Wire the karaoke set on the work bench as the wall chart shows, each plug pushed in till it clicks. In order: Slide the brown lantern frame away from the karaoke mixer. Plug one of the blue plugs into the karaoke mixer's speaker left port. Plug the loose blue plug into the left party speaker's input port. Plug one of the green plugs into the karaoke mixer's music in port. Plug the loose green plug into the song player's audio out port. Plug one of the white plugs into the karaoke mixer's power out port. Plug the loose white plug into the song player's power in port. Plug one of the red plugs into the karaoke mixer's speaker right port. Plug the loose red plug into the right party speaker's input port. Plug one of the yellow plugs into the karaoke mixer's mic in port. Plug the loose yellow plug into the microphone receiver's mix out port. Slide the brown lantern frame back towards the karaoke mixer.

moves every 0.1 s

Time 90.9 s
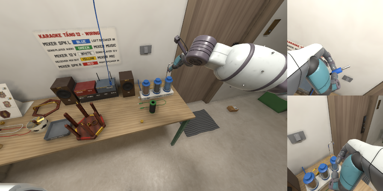C545 R544577387456582537564500577015t524534633i526582635m508555593e649558291 L458480387563558553565500424000t525457633i529430635m509444579e354488273 E500545

B507529518
B507532521
B508535523
B508537524
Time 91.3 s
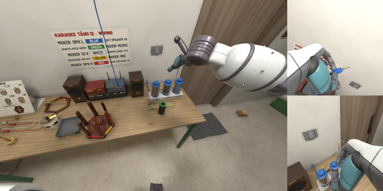C545 R544577387456582537564500577015t524534633i526582635m508555593e649558291 L458480387563558552564499424000t525457633i529430635m509444579e355488273 E500545

B509539525
B509540526
B509541526
B508540526
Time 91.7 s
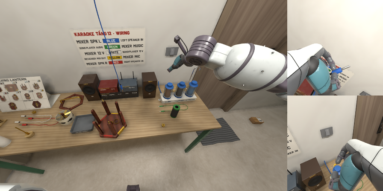C545 R544577387456582537564500577015t524534633i526582635m508555593e650558291 L458480387563557552564499424000t525457633i529430635m509444579e355488273 E500545

B508538525
B508536524
B508533522
B507529519
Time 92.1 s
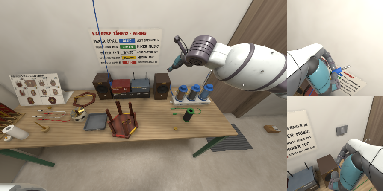C545 R544577387456582537564500577015t524534633i526582635m508555593e650558291 L458480387563557552564499423000t525457633i529430635m509444579e355489273 E500545

B506525517
B504521514
B503517511
B503511507
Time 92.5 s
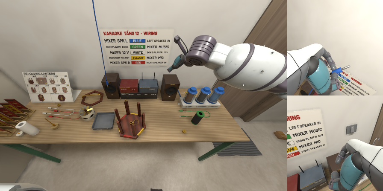C545 R544577387456582537564500577015t524534633i526582635m508555593e650558291 L458480387563557552564499423000t525457633i529430635m509444579e355488273 E500545

B502505503
hold
L505500501500499501500
hold
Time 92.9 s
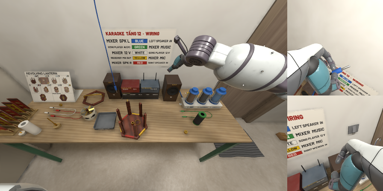C545 R544578387456582537564500577015t524534633i526582635m508555593e650558291 L458480387563558553565499424000t525457633i529430635m509444579e355488273 E500545

L500499499
hold
hold
hold
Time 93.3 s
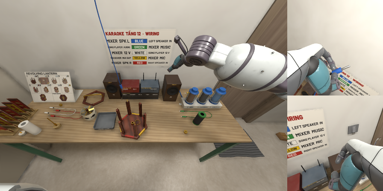C545 R544577387456582537564500577015t524534633i526582635m508555593e650558291 L458480387562558553565500424000t525457633i529430635m509444579e355488273 E500545

hold
hold
hold
hold
